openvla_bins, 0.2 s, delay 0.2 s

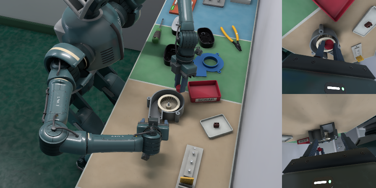R 52 109 1224, 10 -23 97, -99 -7 8, 76. L 156 -29 1283, -7 81 58, 49 53 -69, 27. Base. Camera 1062, -2 -65 -76

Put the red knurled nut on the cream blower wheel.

128 128 128 128 128 128 176 119 137 129 130 100 112 55 128 128 128
